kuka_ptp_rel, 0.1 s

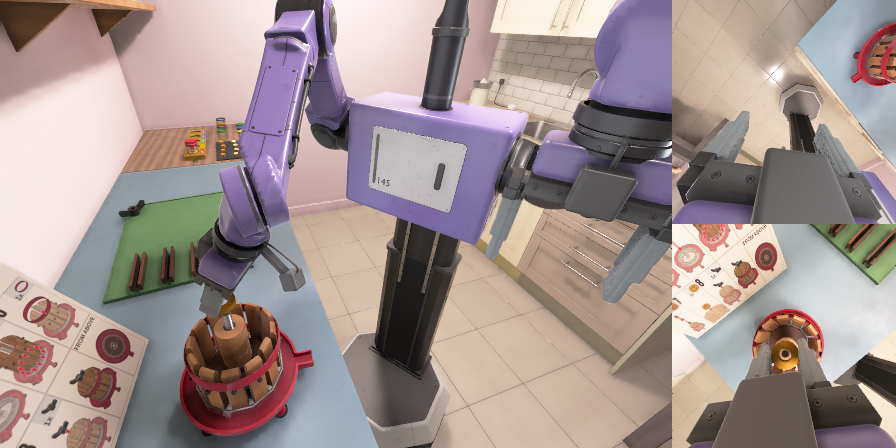R joints 145 -12 23 88 -13 -73 131, 547 -118 1108, 16 -39 -91, -92 -38 0, 39. L joints 152 61 60 113 -7 -130 96, 389 261 1267, 0 0 -100, 0 -100 0, 94. Torso joints 829. Base. Camera 710 216 1468, -68 -48 -56, -59 81 2

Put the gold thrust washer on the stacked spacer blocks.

R: PTP_REL {A1 0.07, A2 -0.14, A3 -0.04, A4 0.02, A5 0.15, A6 0.03, A7 -0.05}
R: GRIP(29.1)
L: PTP_REL {A1 0.06, A2 0.04, A3 -0.02, A4 -0.03, A5 0.07, A6 -0.09, A7 0.01}
